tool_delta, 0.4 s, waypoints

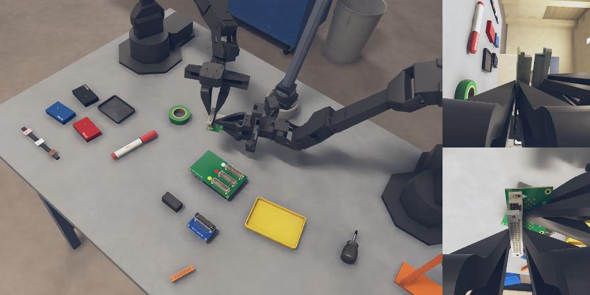R 36 663 614, -6 91 -41, 98 -3 -21, 10. L 58 697 613, -97 4 23, -3 -100 2, 0. Camera 811, 7 79 61, 100 -9 0

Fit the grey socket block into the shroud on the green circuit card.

R501500498500500501490 L498500500500500500499
